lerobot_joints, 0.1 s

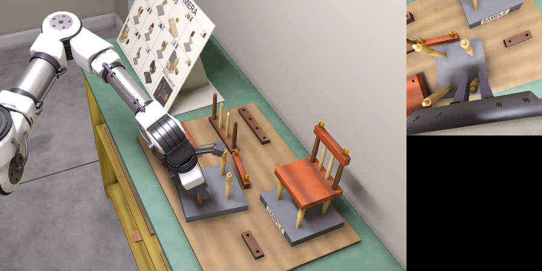R joints -56 102 96 133 -73 -71 -73, 667 -70 85, 37 -5 -93, -15 -99 -1, 21. Torso joints 615. Base. Camera 323 -761 1020, 32 64 -70, 90 -43 2
{"j1.pos": -56.3, "j2.pos": 101.7, "j3.pos": 95.6, "j4.pos": 133.3, "j5.pos": -73.3, "j6.pos": -70.9, "j7.pos": -73.1, "grip.pos": 19, "t1.pos": 614.8, "forward.pos": 0.0, "left.pos": 0.0, "turn_left.pos": 0.0}

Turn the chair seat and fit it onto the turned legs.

{"j1.pos": -56.6, "j2.pos": 102.3, "j3.pos": 94.0, "j4.pos": 133.3, "j5.pos": -74.9, "j6.pos": -71.4, "j7.pos": -72.6, "grip.pos": 19, "t1.pos": 614.9, "forward.pos": 0.0, "left.pos": -0.2, "turn_left.pos": 0.0}
